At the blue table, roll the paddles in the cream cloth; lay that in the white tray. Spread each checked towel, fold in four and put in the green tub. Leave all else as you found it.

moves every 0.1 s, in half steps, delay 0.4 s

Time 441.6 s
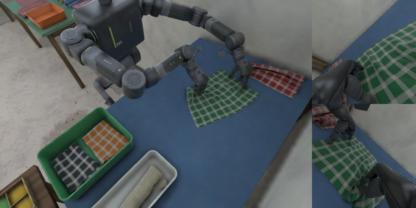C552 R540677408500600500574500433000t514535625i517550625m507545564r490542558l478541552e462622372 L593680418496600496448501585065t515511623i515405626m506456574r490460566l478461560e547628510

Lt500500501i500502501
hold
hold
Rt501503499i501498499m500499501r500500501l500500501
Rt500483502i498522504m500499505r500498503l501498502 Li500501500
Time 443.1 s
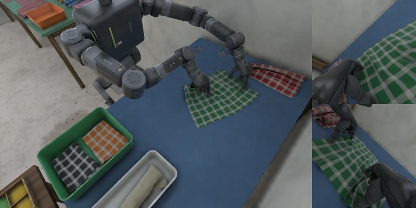C552 R540678408500600500575500434062t515495625i515599626m507544574r490541565l478539559e463622371 L593680418496600497448501586066t515511623i515404626m506456574r490460566l478461560e547628510

R497480497 Li500501500
R496478495
R493474494501502497500 Lt500499500
R491472493503504497500 Lt500498500
R487470490505510496500
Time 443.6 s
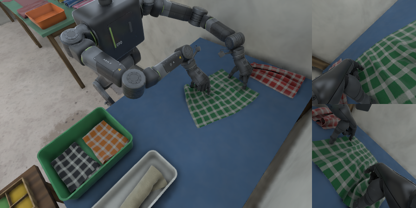C552 R540676408500600500575500434062t515495625i515599626m507544574r490540566l478539559e463621371 L593680418496600496448501585065t515511623i515405626m506456574r490460566l478461560e547628510

R484470487508514492500 Lt500498500
R480472482510516492500 Lt500497500
R477478481510516492500
R476488479508516492500
R476496478507516491500e477506477
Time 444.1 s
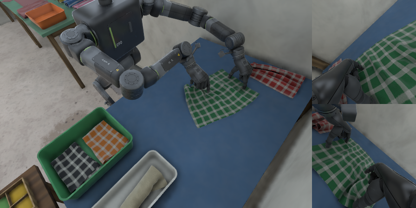C552 R538669406503600503571500429062t515495625i515599626m507544574r490540566l478539559e461619368 L593680418496600496448501585064t515509623i515405626m506456574r490460566l478461560e547628510

R474500474507516491500 Lt500499501
R470502469509516490500
R467504468509516490500
R465504467508516488500
R468502470506514489500
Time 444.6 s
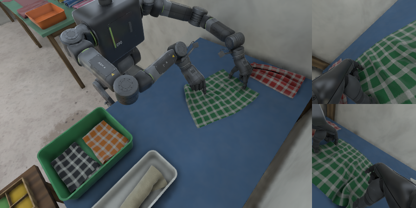C552 R533667401512599509561500421062t515495625i515599626m507544574r490540566l478539559e455621361 L593680418496600496448501585061t515507623i515405626m506456574r490460566l478461560e547628510

R471502471505512491500
R477502477504510494500
R483502485502506495500e482500488
R491500493 Li500502501
hold
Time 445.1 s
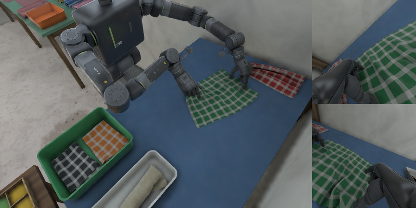C552 R526667394522597513550500414062t515495625i515599626m507544574r490540566l478539559e445625355 L593680418496600497448501585061t515506624i515405626m506456574r490460566l478461560e547628510

R497498499 Li500502500
R497498499 Li500501500
Li500499500
Li500499500
Lt500500499i500499499
